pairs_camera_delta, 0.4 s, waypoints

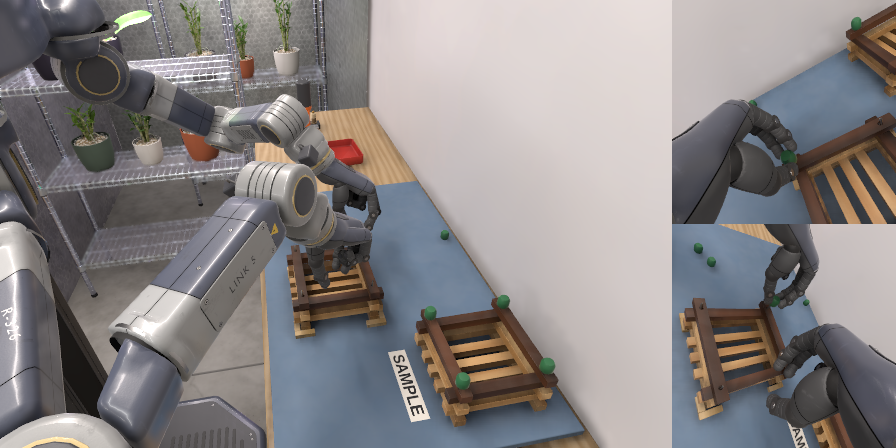R -5 74 651, 3 81 58, 57 -49 66, 27, tips 15 26 124, 24 68 125, 6 68 125, -10 40 66, -21 39 59. L 38 9 791, 6 92 40, -98 12 -13, 10, tips 14 -36 124, 24 -61 125, 6 -60 125, -10 -43 56, -22 -41 51. Base. Camera 586, -3 -81 -58

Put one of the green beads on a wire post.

R: thumb thumb_x=+0 thumb_y=+1 thumb_z=+0 index index_x=+0 index_y=+0 index_z=+0 middle middle_x=+0 middle_y=+0 middle_z=+0 ring ring_x=+0 ring_y=+0 ring_z=+0 little little_x=+0 little_y=+0 little_z=+0 | L: position x=+0 y=+9 z=+7 grip=-10 thumb thumb_x=+0 thumb_y=-7 thumb_z=-2 index index_x=-1 index_y=+4 index_z=-1 middle middle_x=+0 middle_y=+3 middle_z=-1 ring ring_x=+0 ring_y=-1 ring_z=-1 little little_x=+0 little_y=+0 little_z=+0 | base forward=+0 left=+0 turn_left=+0.0
